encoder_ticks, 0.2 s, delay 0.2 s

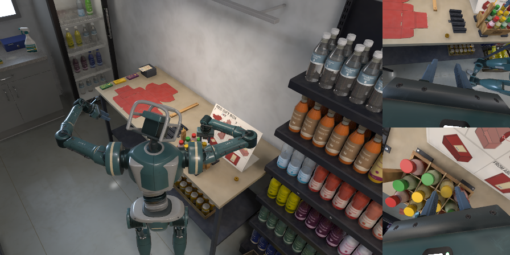R joints 119 74 -120 128 -95 78 60, 383 -305 994, 19 -3 -98, -11 -99 1, 42. L joints 103 67 -100 75 -44 74 -68, 534 350 1087, 24 -67 -70, -94 -34 0, 42. Torso joints 412. Base. Camera -1032 -109 2331, 76 -5 -65, -5 -100 3
3406,2890,681,3508,970,2941,2728,42,3218,2815,911,2900,1547,2885,1274,42,412,0,0,2048

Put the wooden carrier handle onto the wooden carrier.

3425,2863,724,3385,1098,3009,2452,45,3218,2815,911,2900,1548,2885,1274,42,412,0,0,2048
